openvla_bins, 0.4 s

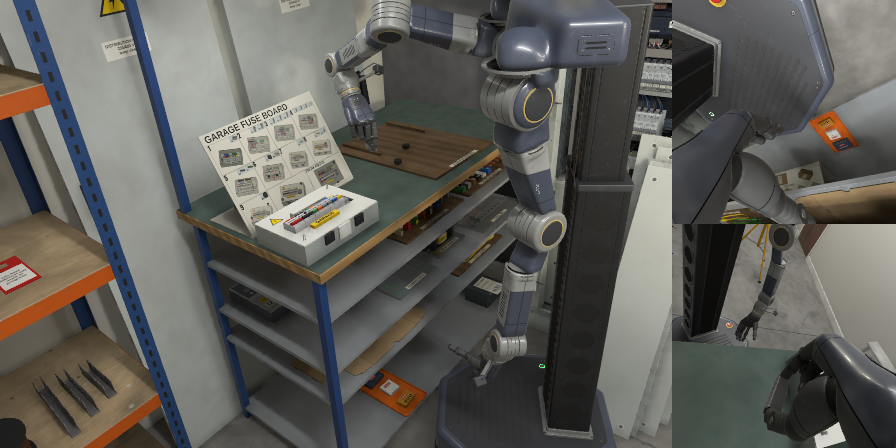R 98 -227 1566, 20 83 52, 29 46 -84, 24, tips 15 19 124, 14 71 125, 7 45 65, -10 41 58, -21 41 52. L 344 372 1503, -55 2 84, -58 -73 -36, 96, tips 15 12 123, 21 -106 124, 4 -106 125, -13 -107 122, -28 -104 102. Base. Camera 1616, -10 -86 -50

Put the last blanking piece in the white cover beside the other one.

91 160 81 122 80 100 24 128 128 128 128 128 128 128 128 128 128 128 128 128 128 128 128 128 128 128 128 128 255 128 128 128 128 128 128 128 128 128 128 128 128 128 128 128 128 128 128
